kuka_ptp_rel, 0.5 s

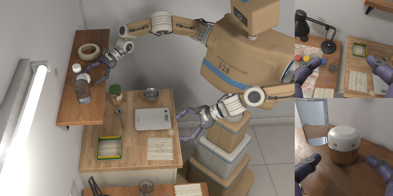R joints 124 4 122 97 64 -44 -102, 590 -492 1365, 96 -3 -27, -3 -100 0, 78, tips 0 -47 146, 0 47 147. L joints 129 18 -124 90 -19 11 -122, 551 17 1378, 49 -61 -62, -60 -75 27, 76, tips 0 47 146, 0 -46 147. Torso joints 722. Camera 1166 430 2322, -50 -48 -73, -68 74 -2

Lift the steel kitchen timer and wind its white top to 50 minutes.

R: PTP_REL {A1 14.75, A2 3.90, A3 -0.63, A4 14.11, A5 6.34, A6 9.63, A7 -17.75}
L: PTP_REL {A1 -0.19, A2 -0.06, A3 -0.06, A4 -0.19, A5 0.09, A6 0.03, A7 -0.10}
L: GRIP(76.7)
